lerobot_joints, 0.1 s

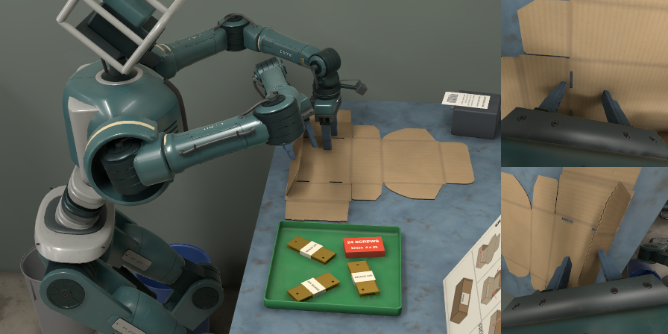R joints 105 4 -96 97 -95 88 -15, 430 52 67, 34 -7 -94, -90 -31 -30, 50. L joints 94 40 -94 90 -89 85 -150, 520 186 15, 7 -3 -100, -35 -94 0, 66. Torso joints 239. Base. Camera 204 -1674 1040, 5 86 -51, 100 -8 -4
{"right_j1.pos": 105.1, "right_j2.pos": 4.2, "right_j3.pos": -96.4, "right_j4.pos": 97.5, "right_j5.pos": -95.0, "right_j6.pos": 88.0, "right_j7.pos": -14.6, "right_grip.pos": 46, "left_j1.pos": 93.7, "left_j2.pos": 39.6, "left_j3.pos": -94.1, "left_j4.pos": 90.3, "left_j5.pos": -89.1, "left_j6.pos": 84.6, "left_j7.pos": -149.6, "left_grip.pos": 60, "t1.pos": 239.4, "forward.pos": 0.0, "left.pos": 0.0, "turn_left.pos": 0.0}

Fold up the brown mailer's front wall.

{"right_j1.pos": 104.2, "right_j2.pos": 4.7, "right_j3.pos": -98.3, "right_j4.pos": 96.1, "right_j5.pos": -96.5, "right_j6.pos": 86.6, "right_j7.pos": -27.1, "right_grip.pos": 45, "left_j1.pos": 92.6, "left_j2.pos": 39.5, "left_j3.pos": -95.0, "left_j4.pos": 90.0, "left_j5.pos": -89.9, "left_j6.pos": 83.7, "left_j7.pos": -150.4, "left_grip.pos": 60, "t1.pos": 238.4, "forward.pos": -0.1, "left.pos": 0.0, "turn_left.pos": 0.0}
